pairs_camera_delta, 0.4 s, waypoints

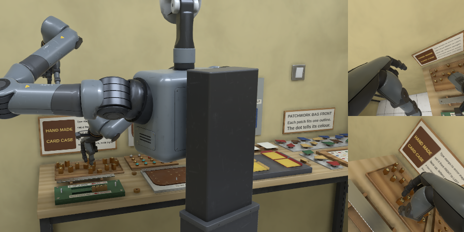R -356 185 1551, 2 96 28, -55 -22 81, 12, tips 17 26 123, 25 67 125, 6 43 74, -13 41 66. L -456 -123 1375, 0 98 21, 62 16 -77, 71, tips 17 13 122, 29 -105 124, 6 -44 75, -13 -40 67. Base. Camera 578, 0 -98 -21

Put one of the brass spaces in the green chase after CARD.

R: position x=-28 y=-13 z=+89 rotation rx=-3.5 ry=-14.8 rz=-1.7 thumb thumb_x=+0 thumb_y=+0 thumb_z=+0 index index_x=+0 index_y=-1 index_z=+0 middle middle_x=+0 middle_y=+0 middle_z=+0 ring ring_x=+0 ring_y=+0 ring_z=+0 | L: position x=+0 y=+0 z=+0 grip=-1 thumb thumb_x=+0 thumb_y=+0 thumb_z=+0 index index_x=+0 index_y=+0 index_z=+0 middle middle_x=+0 middle_y=+0 middle_z=+0 ring ring_x=+0 ring_y=+0 ring_z=+0 | base forward=+0 left=+0 turn_left=+0.0
